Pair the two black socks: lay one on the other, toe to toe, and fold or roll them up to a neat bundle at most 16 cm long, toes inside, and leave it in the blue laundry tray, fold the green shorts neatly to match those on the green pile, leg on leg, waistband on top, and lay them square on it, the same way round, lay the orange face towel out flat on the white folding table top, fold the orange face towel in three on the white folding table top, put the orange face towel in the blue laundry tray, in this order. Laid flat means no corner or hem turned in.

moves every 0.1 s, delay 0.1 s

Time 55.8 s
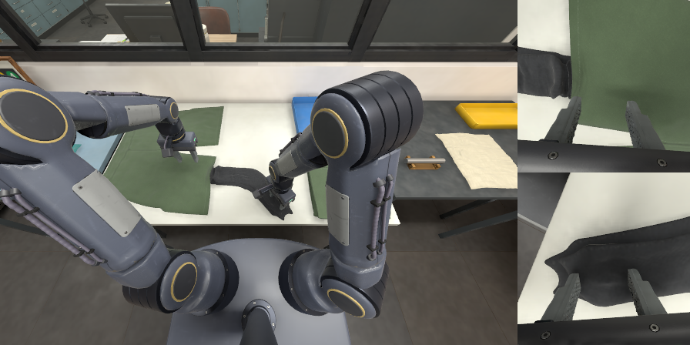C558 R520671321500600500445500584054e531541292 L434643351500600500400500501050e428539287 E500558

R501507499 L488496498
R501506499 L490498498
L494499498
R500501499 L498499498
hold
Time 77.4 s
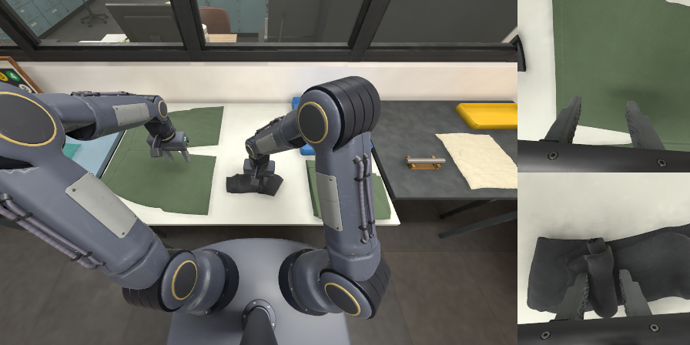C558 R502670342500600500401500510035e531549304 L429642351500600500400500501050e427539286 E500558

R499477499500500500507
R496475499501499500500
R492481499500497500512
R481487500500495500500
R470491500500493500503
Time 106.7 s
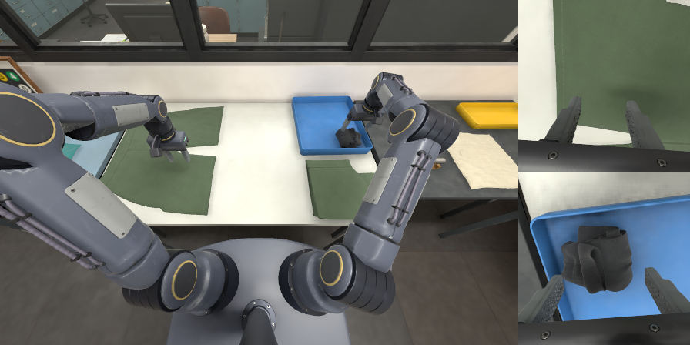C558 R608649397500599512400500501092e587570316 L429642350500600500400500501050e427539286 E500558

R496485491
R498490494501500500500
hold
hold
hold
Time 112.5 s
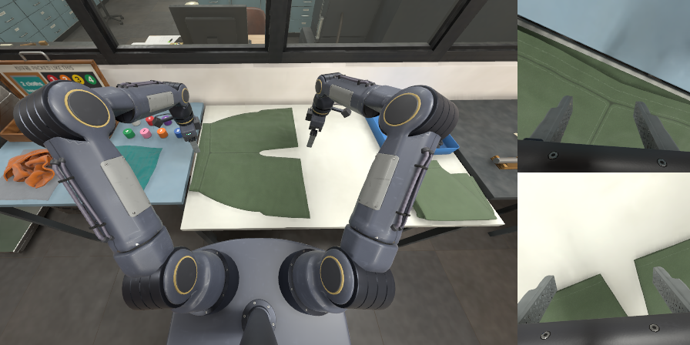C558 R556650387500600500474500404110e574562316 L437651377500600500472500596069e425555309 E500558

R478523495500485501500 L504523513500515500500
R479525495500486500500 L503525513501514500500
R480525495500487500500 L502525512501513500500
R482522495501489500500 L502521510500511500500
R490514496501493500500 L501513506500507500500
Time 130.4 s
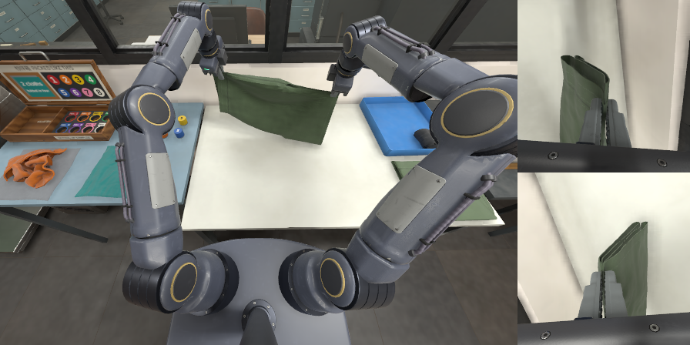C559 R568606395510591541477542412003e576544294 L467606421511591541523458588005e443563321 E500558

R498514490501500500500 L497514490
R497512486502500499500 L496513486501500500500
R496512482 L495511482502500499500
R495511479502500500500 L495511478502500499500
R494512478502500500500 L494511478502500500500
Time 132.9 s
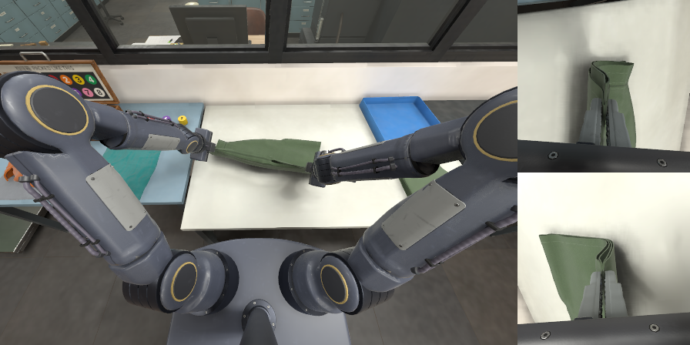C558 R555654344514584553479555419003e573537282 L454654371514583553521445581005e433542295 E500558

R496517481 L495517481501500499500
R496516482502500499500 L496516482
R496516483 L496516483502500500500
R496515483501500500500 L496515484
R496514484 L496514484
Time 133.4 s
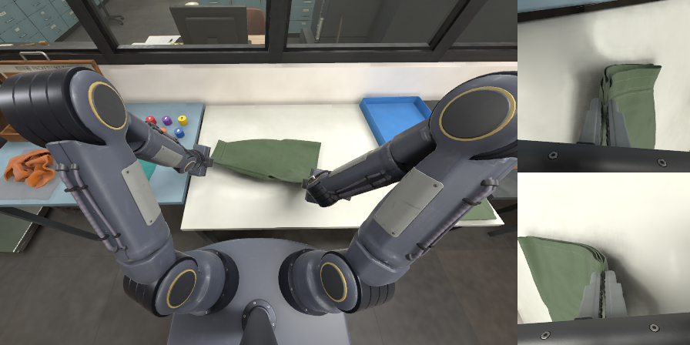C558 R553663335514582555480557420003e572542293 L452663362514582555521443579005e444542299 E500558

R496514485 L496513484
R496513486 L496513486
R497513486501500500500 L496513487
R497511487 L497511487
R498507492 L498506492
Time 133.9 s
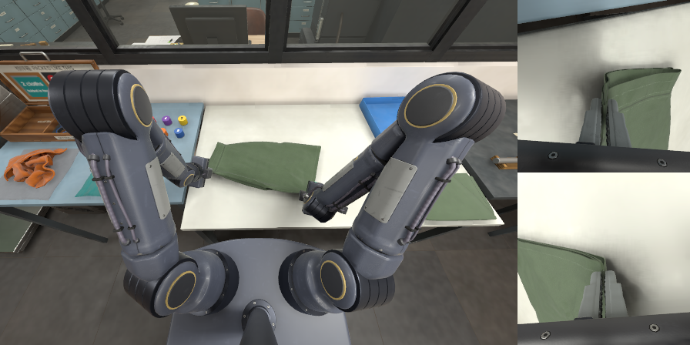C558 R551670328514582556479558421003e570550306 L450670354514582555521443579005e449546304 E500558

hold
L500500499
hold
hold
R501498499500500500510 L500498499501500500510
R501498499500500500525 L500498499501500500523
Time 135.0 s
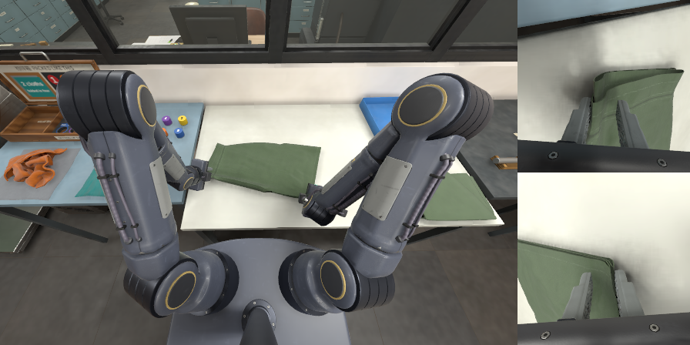C558 R551670327514582556479557421029e570550306 L449670354514582556521442579028e449546305 E500558

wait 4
L501500500
hold
hold
L500499499
hold
R501499499 L498499499
R507499498 L489499501
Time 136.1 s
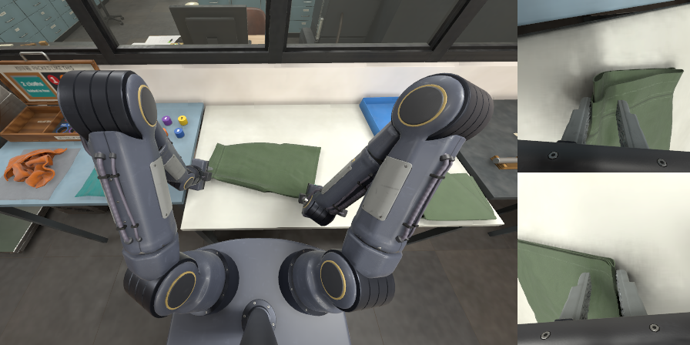C558 R551670327514582556479557421029e570550305 L449670354514582556521442579028e449546305 E500558

R513499496 L479499503
R516499495 L475499504
R517499496500500500503 L476498505499500500503
R516498497498500500500 L482497505497500500500
R514496498496500501508 L488496505496500500508
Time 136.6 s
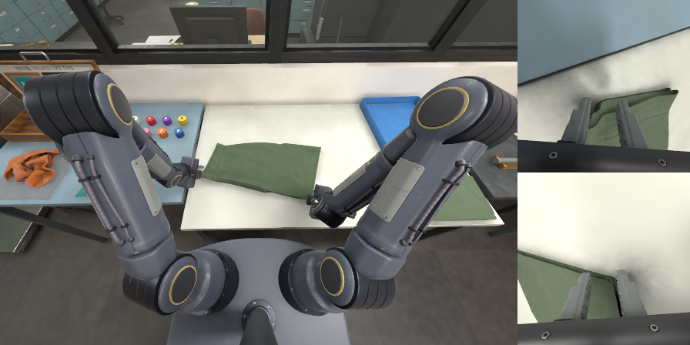C558 R559670326514583555479556420029e578548300 L438669357514583554521444580028e436546303 E500558

R509494499496500501500 L494495502496500501500
R505494500496500500500 L497494501497500501500
R502493501497500501500 L499494500497500501500
R502493501497501501500 L502498498495500500500e469503487
R502493500497500501500 L503498497495500500500e454508483
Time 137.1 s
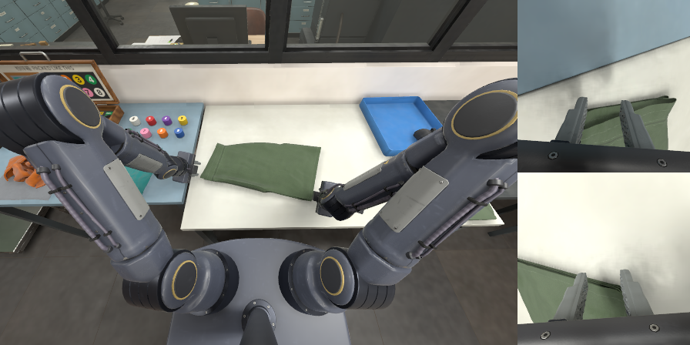C558 R562666326513586549478550416037e578542289 L437667357514587547522451584036e425545297 E500558

R501493500497500501500 L496491502498500501500e452510479
R502493500497500500500e492491487 L495487505499500502500e464508482
R503494500496500500500e490491488 L497489503499499502500e477506488
R502494500496500501506e491492488 L500492500497500501506e485505492
R503492500496500501500e490492486 L500491500496500500500e489504493
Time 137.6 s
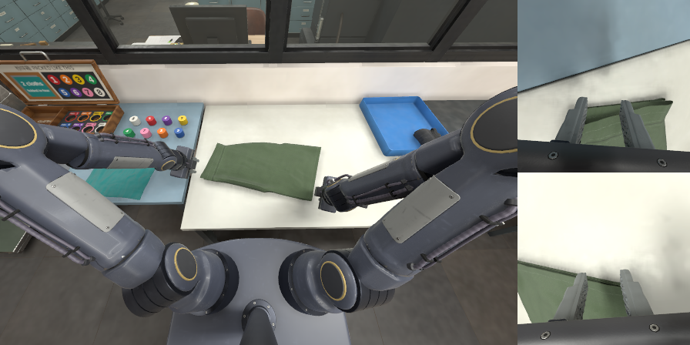C558 R563663327511590543478544413037e575537281 L435663359510589543522455587036e409549289 E500558

R503491502495498501500 L500491499495498500500e493502495
R502490503495497501500 L501490499495498501500
R503489504495498501500 L500489499494498501500
R503490504495498500507 L500490498494497500507
R504489506493494500500 L502489498494494500500
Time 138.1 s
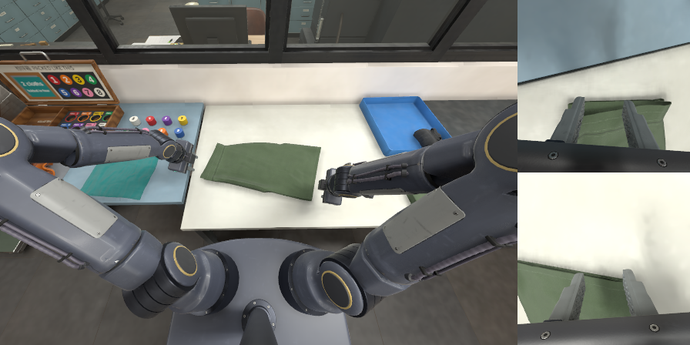C558 R565658329509593535480536409050e572534273 L435658359508594534519465592049e407549287 E500558

R505488507492491500500 L504488497493491500500
R505487509491489500506 L506486497492490500506
R505487512490487500500 L508486495491488500500
R504486516490486500506 L510486494490486500506
R504487518490486500500 L513487493489486500500
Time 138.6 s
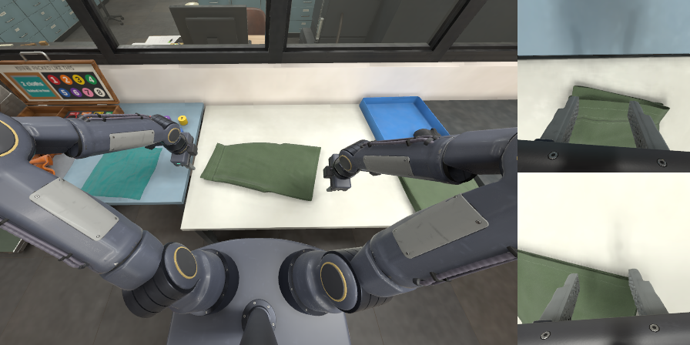C558 R567650336503598518502518402062e578535272 L439650356502598518497482598061e410547287 E500558

R504489519490486500505 L515489491490487500505
R504491520491487500500 L517491491491488500500
R503493520492489501503e505509522 L517493490492489500504
R503495519492490500500 L517495489492490500500
R503497516494491500500 L515496491493492500500
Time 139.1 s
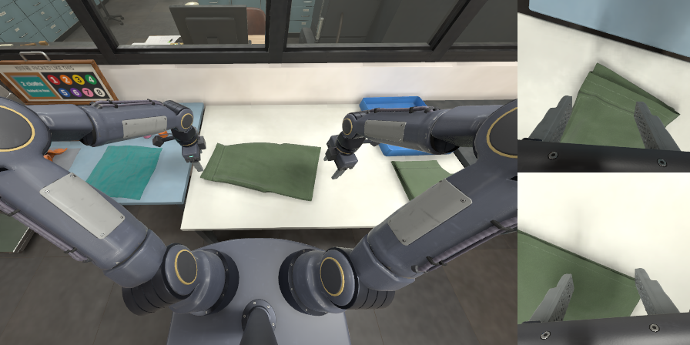C558 R569646346500600503522503402069e580540283 L447646352500600504478496597070e415547291 E500558

R501498509497495500500 L509498494496495499500
R501499502
R500499499
hold
R498499502500499500500 L502499499500499500500
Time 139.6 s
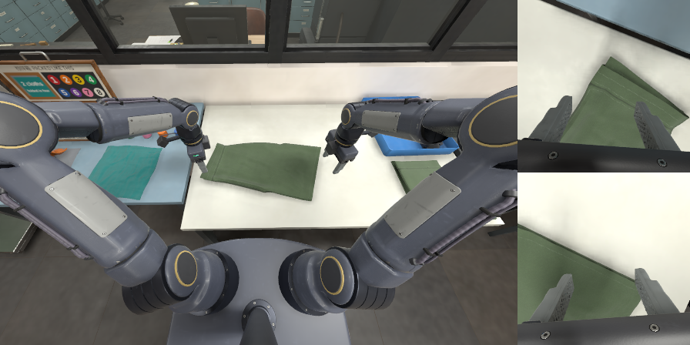C558 R570646349500600500526500404069e580541286 L450646350500600500473500596070e415547292 E500558

R492500512500494500500 L510499497500495500500
R485500522500490500503 L518500495500490500503
R480500528500487500500 L524501494500487500500
R478500530501486500505 L526501493500486500500
R476501531501485500500 L529501493500485500500
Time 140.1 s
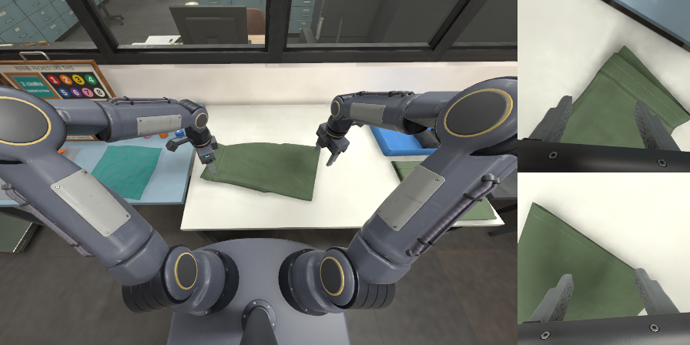C558 R560646362500600500546500411072e577545296 L461647348500600500454500589073e420546295 E500558

R475502530500484500506 L531501493500484500500
R472502531500482500500 L533502493500483500500
R471503530501482500500 L534503493500482500504
R471504527501482500500 L535504493501482500500e518503513
R470505526500481500504 L537505493501481500500
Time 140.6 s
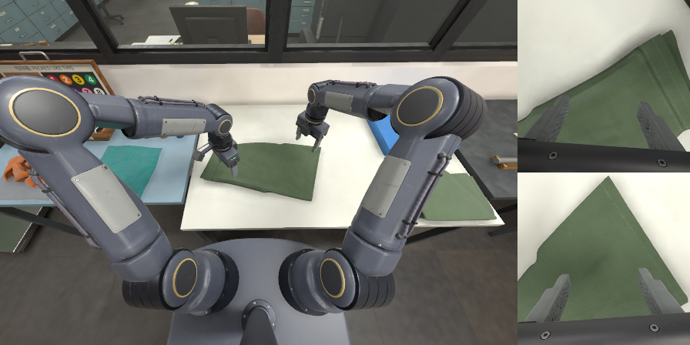C558 R547648377500600500570500429075e571555311 L477648345500600500430500572077e429546300 E500558

R471505523500482500500 L535505495500481500500
R471506520501483500500 L534506495500482499500
R471509516501483500500 L534509495500483499500
R473512513501484500500 L532512496500484500503
R475518511500486500500 L530518497500486500500
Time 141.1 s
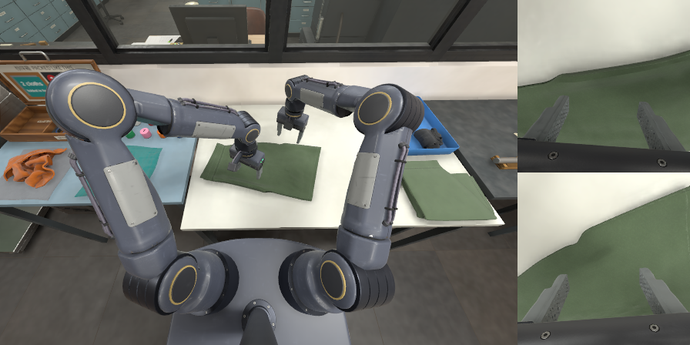C558 R531653388500600500589500455079e562565321 L496653342500600500411500545077e443548307 E500558

R477524509500487500500 L528524498500487500500
R479527507501488500500 L525527498500488499500
R482523505501490501500 L521524498501490499500
R489513501500494501500 L512513498501494500500
R496504500
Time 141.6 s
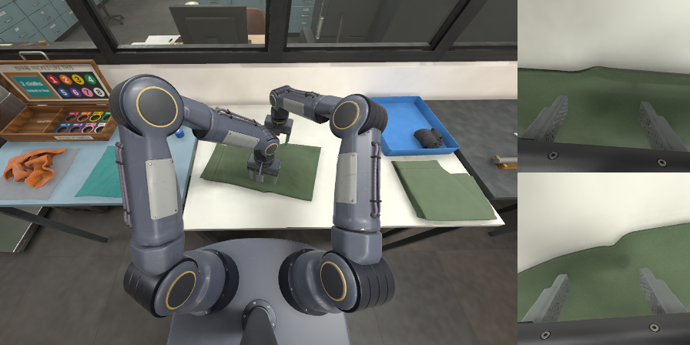C559 R522665391500600500596500473079e556574328 L507665341500600500404500527080e456554313 E500558

L500499499
R500499499
R501500499 L500501499
R501503499 L500504499
R500507499 L499507499
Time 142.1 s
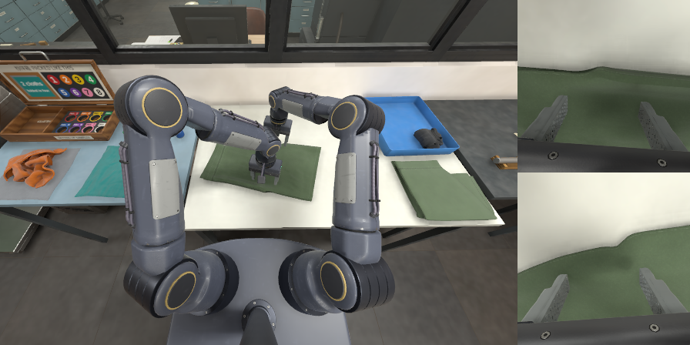C558 R522665391500600500596500473079e556575328 L508665341500600500404500527080e457554314 E500558

R500510499 L499509499
R500511499 L500510499
R500511499 L500511499
R500510499 L500511499
R500510499 L500510499
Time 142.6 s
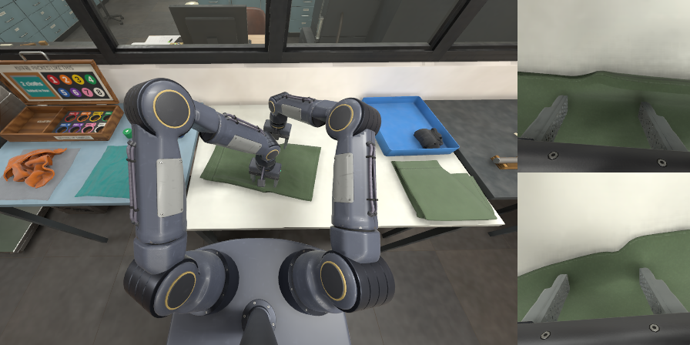C558 R522672391500600500596500473079e556578330 L507672341500600500404500527080e459557316 E500558

R499508499 L500508499
R499504499 L500505500
hold
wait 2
R500501499500500500497 L500501499500500500497
R500502499 L500502499
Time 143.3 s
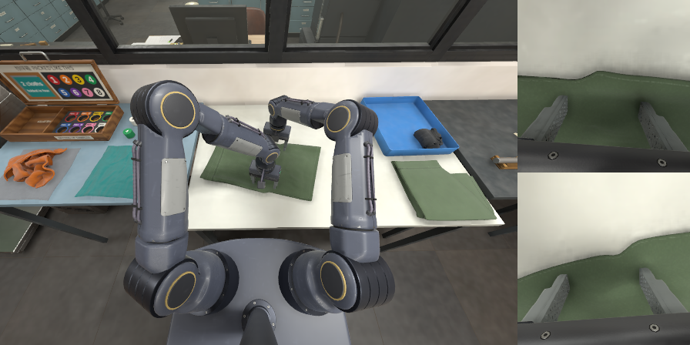C558 R522673392500600500596500473079e555579330 L508673342500600500404500527080e460558317 E500558

hold
hold
hold
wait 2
R499502499500500500490 L499502500500500500490
hold
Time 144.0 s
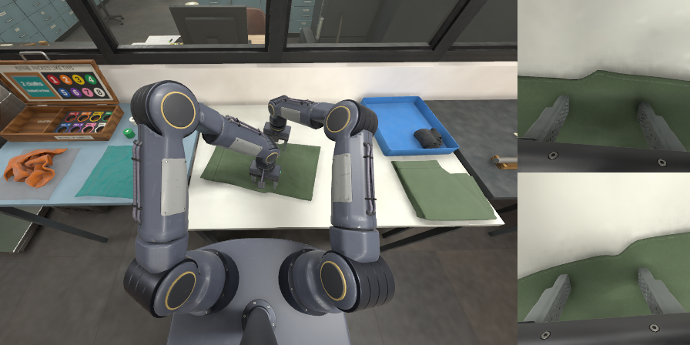C558 R522673392500600500596500473077e555579331 L508673342500600500404500527071e460558317 E500558

L499502499500500500497
hold
R500501498
hold
R500502498500500500490 L499502499500500500490
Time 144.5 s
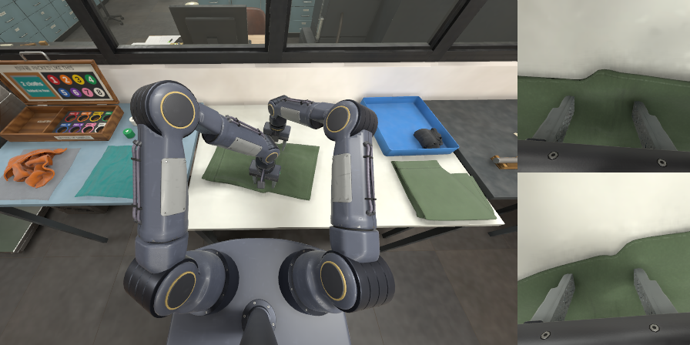C558 R522673392500600500596500473067e555579330 L508673342500600500404500527065e460558317 E500558

hold
R500501499500500500497
hold
hold
hold
R500502499500500500490 L499502499500500500490
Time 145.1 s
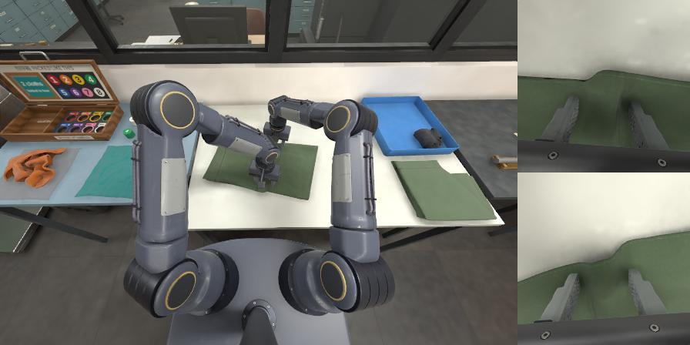C558 R522673392500600500596500473048e555579330 L508673342500600501404500527056e460558317 E500558

hold
R500502498500500500497
hold
hold
L500502498499500500497
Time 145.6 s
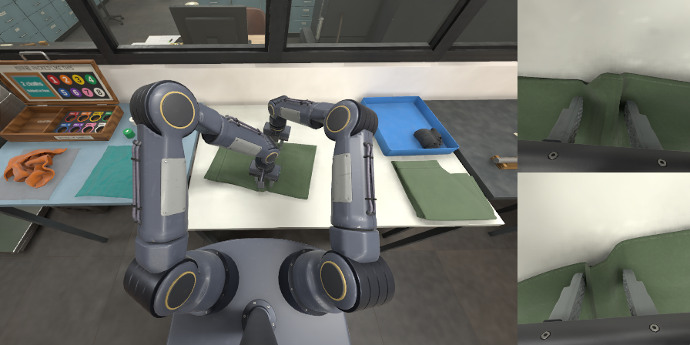C558 R522673392500600501596500473043e555579330 L508673342500600501404500527044e460558317 E500558

hold
hold
hold
R500502499500500500490 L499502499500500500490
hold
L499502499500500500497
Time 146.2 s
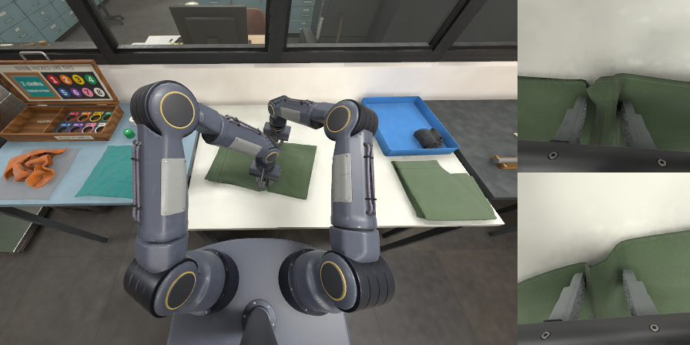C558 R522673392500600501596500473043e555579330 L508673342500600500404500527035e459558317 E500558

hold
hold
hold
R500502498500500500490 L500502498500500500490
hold
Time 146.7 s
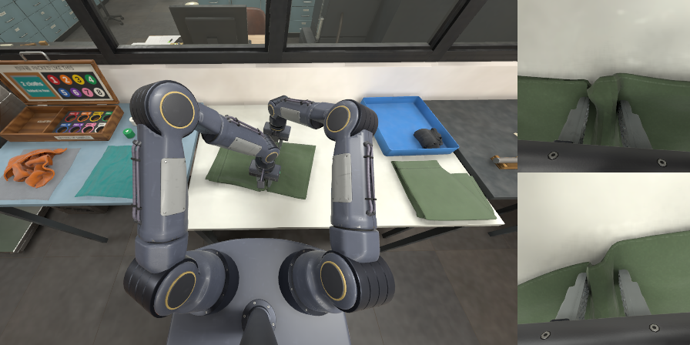C558 R522673392500600501596500473024e555579330 L508673342500600500404500527023e459558317 E500558

R500502499499500500497
hold
R500502498500500500490 L499503499500500500490
L499503499500500500490
L499503498499500500494
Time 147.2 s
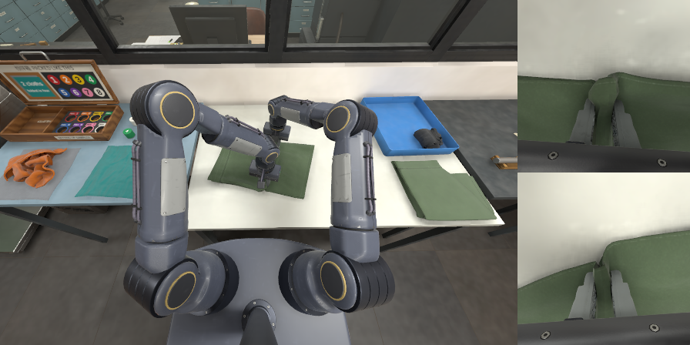C558 R521673392500600501596500473015e555579330 L508673342500600501404500527016e460558317 E500558

hold
R500502499500500500496
hold
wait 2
R501502498499500500490 L499503499500500501493
L499503499500500501493
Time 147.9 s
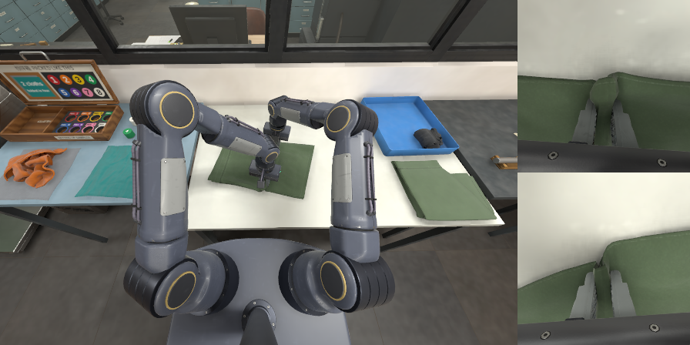C558 R521673392500600500596500473013e555579330 L508673342500600500404500527013e460558317 E500558

R501502498500500500494 L499503498500500500494
R500502499500500500494 L499503498500500500494
R500502499500500500494 L499503498500500500494
hold
hold
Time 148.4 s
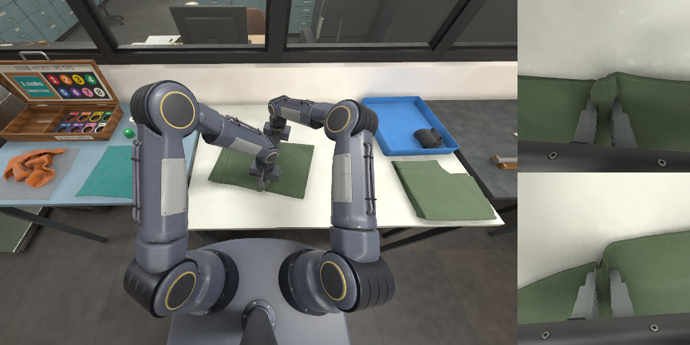C558 R521673392500600501596500473013e555579330 L508673342500600501404500527012e460558317 E500558

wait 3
R501493498 L499494498
R501484498 L499484498
R500477499500500500494 L500477498
R499474499500500500495 L500475499
R499473499500500500495 L500474499
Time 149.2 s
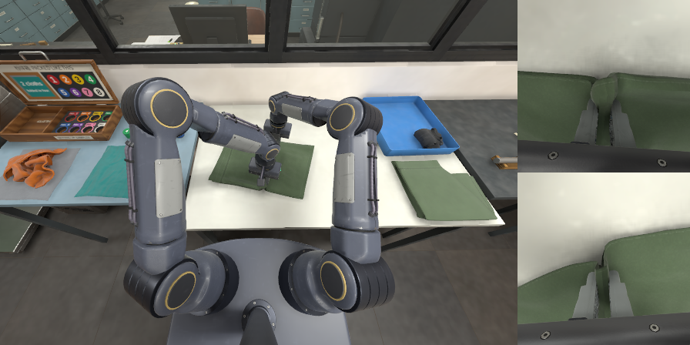C558 R522666391500600500596500473011e556574328 L507666341500600500404500527012e457554313 E500558

R500472499 L500472499e489491492
R500471499 L500471499
R500471499 L499471499
R500469499500501500500 L499469499500501500500
R500466499500503500500 L499466499500502500500
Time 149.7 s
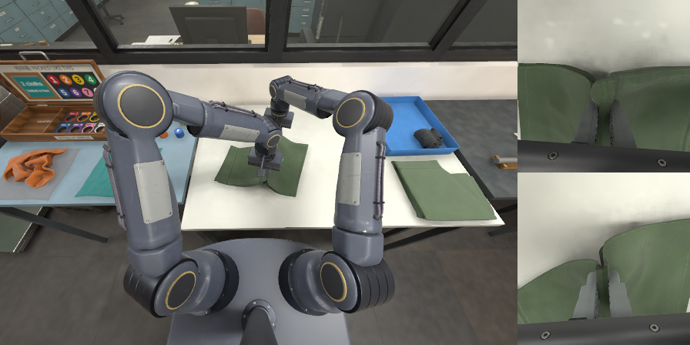C559 R522652391500600500596500473010e557568324 L507652341500600500404500527012e451548307 E500558

R500464498500503499500 L498465499500503500500
R501463497500503499500 L497463498500503500500
R501463497500503500500 L496463498500503501500
R502462497500503500500 L496463499500503501500
R502465496500503500500 L495465498500504500500
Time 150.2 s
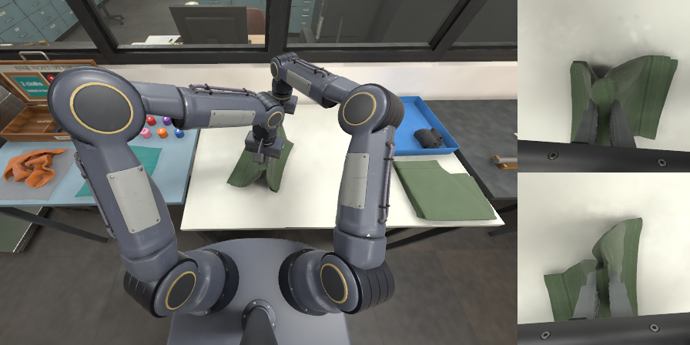C558 R522632391500600501595500468010e556562320 L506632341500600501405500532011e446542299 E500558

R502467496500504500500 L493467499500504500500
R502470495500507501500 L492470499500506501500
R504471494501510501500 L491472500500510502500
R507473492501513502500 L489473502501513502500
R508474490501515502500 L486475503502515502500
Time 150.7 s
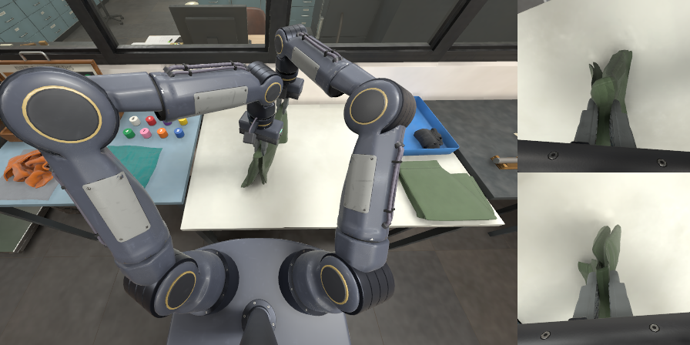C558 R524616388499600501590502456010e557556315 L502616341499600501411499545011e441540294 E500558

R509477489501516502500 L483476504502516503500
R509478487502516502500 L481478505502516503500
R509481486502516502500 L482481506502515503495
R508484486501516502500 L482485507502515503495
R505488487502516502500 L483488508502515502495
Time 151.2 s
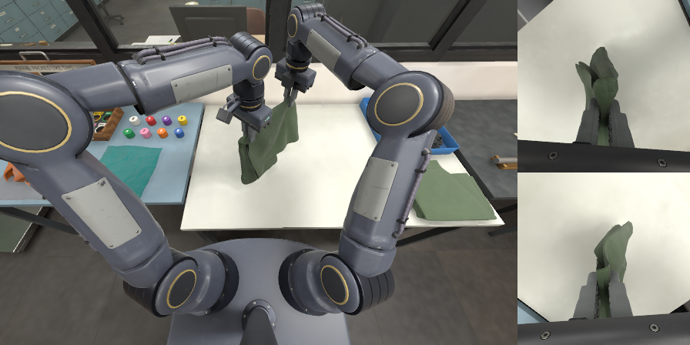C558 R528604382496600505572507431010e562548306 L493604345495600505428493569009e437538290 E500558

R502492488503515502500 L485492507502515502500
R500494488503515502500 L486494507503515502500
R500495488503514502500 L488495508504515502500
R499495488503514501500 L488495509504514501500
R499495488503514501500 L488496509503514501500
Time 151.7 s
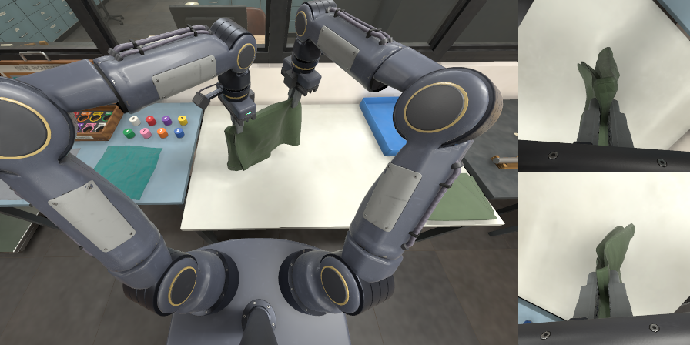C558 R529601376494599513548514413010e565542297 L485601350495599513452486587008e432538287 E500558

R499496488503514501500 L488496509503514502500
R499496487503513501500 L489496510504514502500
R499496488503513501500 L490496510504513501500e491502499
R498497488503513501500 L490497510504512501500
R497498489503512501500 L491498510503512501500
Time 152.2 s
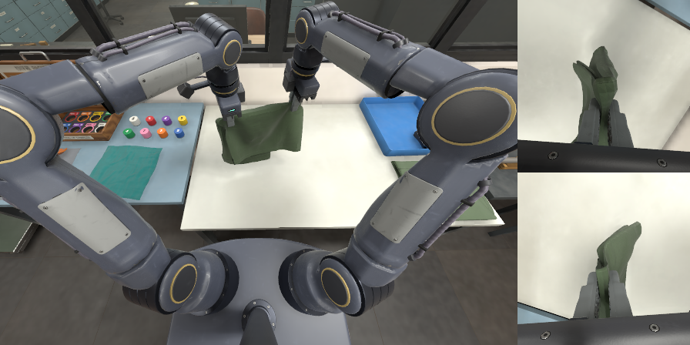C558 R528599370496598519527519406010e566538289 L479599356496598519473481594008e428539286 E500558

R498497489503511501500 L492498509503511501500
R497497489503511501500 L492498510503511501500
R496498489503510501500 L492498509503511501500
R496499490502509501500 L493498509503510501500
R497499491502509501500 L494498507502508501500
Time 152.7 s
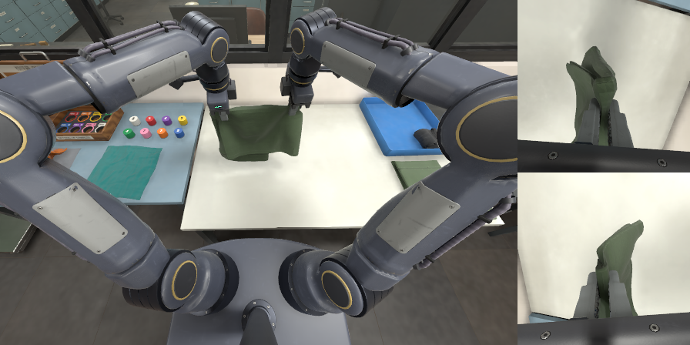C558 R527599365499597525507525403010e567536282 L475599361499597524493475597008e426539286 E500558

R498499494 L496499504501505501500
hold
hold
hold
hold
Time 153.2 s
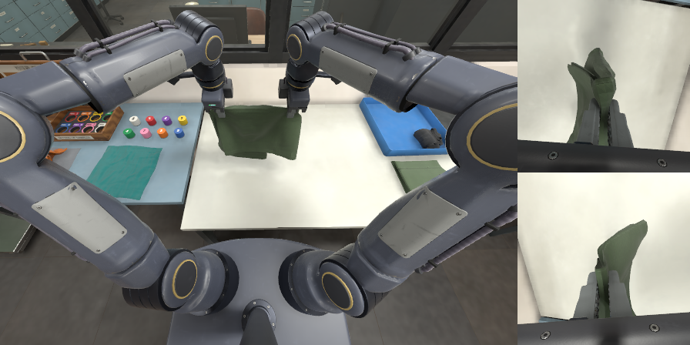C558 R526599363500597526501526403010e567535281 L474599363500597526499474597008e426539286 E500558

hold
hold
hold
hold
hold
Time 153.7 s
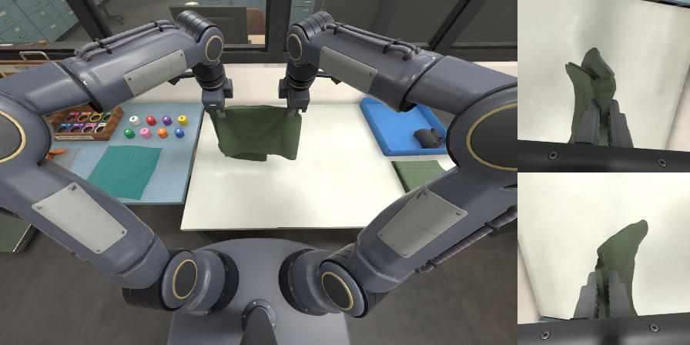C558 R526599363500597526501526403010e567535281 L474599363500597526499474597008e426539286 E500558

hold
hold
B500498500
B499493500
B497487500
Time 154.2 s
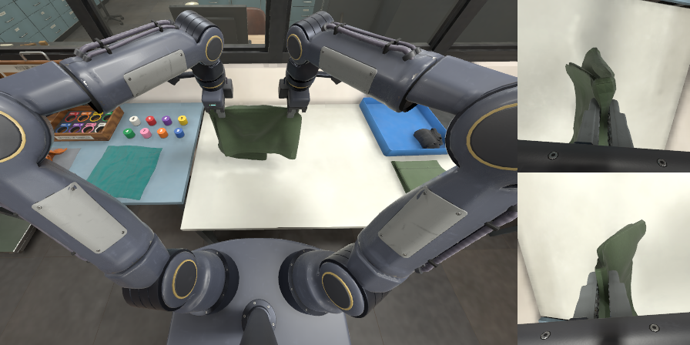C558 R526599363500597526501526403010e568535281 L474599363500597526499474597008e427539286 E500558

B495480500
B494474500
B494469500
R502499499 B493464500
B492459500
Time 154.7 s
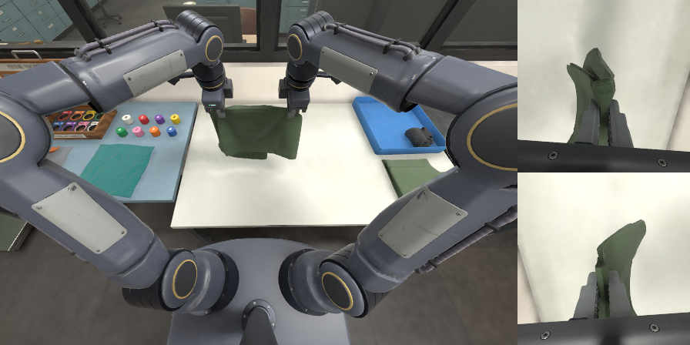C558 R526599363500597526501526403010e569535281 L474599363500597526499474597008e428539286 E500558

B490454500
B489449500
B489445501
B488440501
B487438500
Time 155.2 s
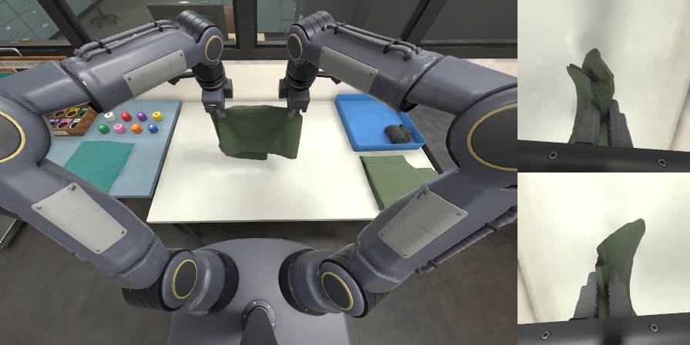C558 R526598363500597526501526403010e570535281 L474599363500597526499474597007e429539286 E500558

B486434500
B486432500
B486429500
B486430500
B485428500
